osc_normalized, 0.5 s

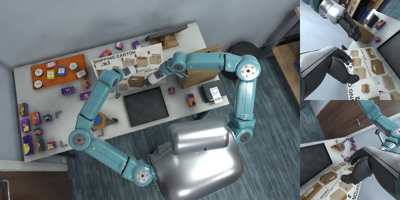R 483 25 1132, 37 6 -93, -16 99 0, 47, tips 15 16 124, 21 78 125, 4 79 125. L 559 134 1135, 37 6 -93, -16 99 0, 48, tips 15 -16 124, 22 -78 126, 5 -79 125. Base. Camera 65 197 2226, 28 -10 -96, -38 -93 -1

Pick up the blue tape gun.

[0.000, 0.000, 0.000, 0.000, 0.000, 0.000, 0.01, 0.000, 0.000, 0.000, 0.000, 0.000, 0.000, 0.000, 0.000, 0.000, 0.000, 0.000, 0.000, 0.000, 0.000, 0.000, 0.00, 0.000, 0.000, 0.000, 0.000, 0.000, 0.000, 0.000, 0.000, 0.000, -0.040, 0.302, 0.091]
